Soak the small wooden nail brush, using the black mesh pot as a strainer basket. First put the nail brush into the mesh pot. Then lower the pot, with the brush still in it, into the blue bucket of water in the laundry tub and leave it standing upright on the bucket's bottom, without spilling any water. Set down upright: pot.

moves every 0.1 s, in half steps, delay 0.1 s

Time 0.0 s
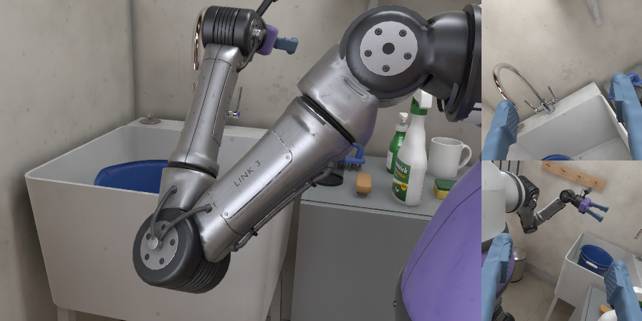C519 R648503430401507490490495599100e722561388 L513513475528507596591529471100e485573376

hold
L509504509500508493500
L521512519496520481494
L534520530492532469500
L545526539489542461497
L549530541484544457500
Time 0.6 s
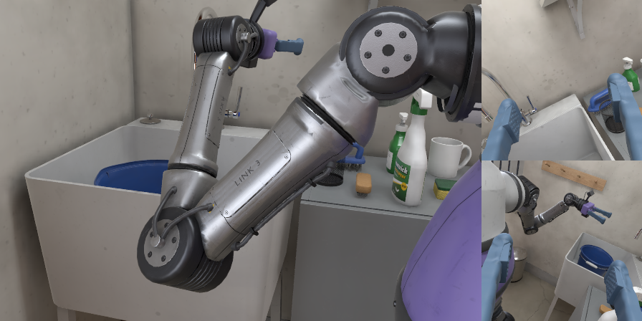C519 R648503430401507490490495599100e722561388 L520517481550503587586508450091e486575380

L547530538479544453496
L544528535474540452500
L543528533470538455497
L541528530466534455500
L540528528463532455497
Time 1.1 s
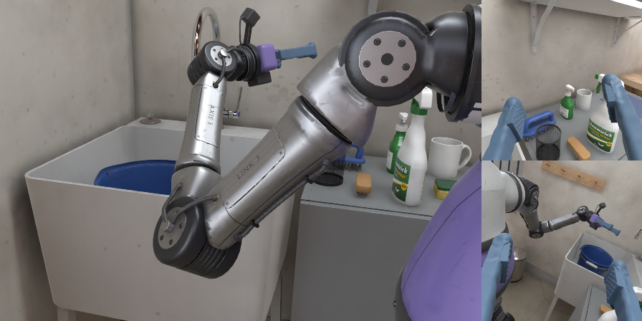C519 R648503430401507490490495599100e722561388 L532525491578493563555459427084e489576392

L538528527459528456500
L536528526456524455496
L533528523454520456500
L534528520453518457497
L534528520451516459500
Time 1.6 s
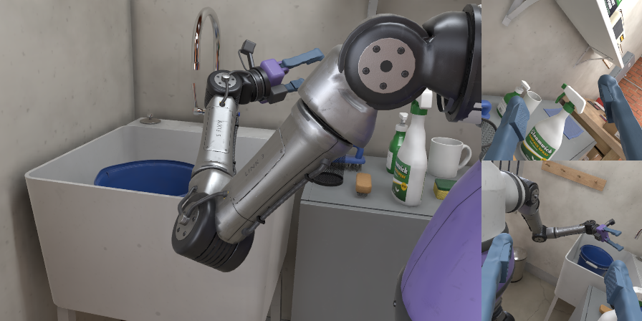C519 R648503430401507490490495599100e722561388 L542533497585481549512417446074e494578398

L531528520450512457496e524516503
L530530518448508458500e521516495
L530530515448506461497e512512489
L529532514446502462500
L531532512446500462496
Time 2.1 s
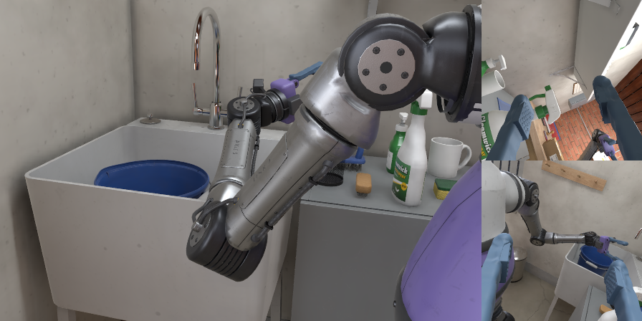C519 R648503430401507490490495599100e722561388 L551541502579473555473404492067e499582397

L530532511445496463500
L527534508443494464500
L526534506442490467500
L528536505442486470500
L527534500445484470500
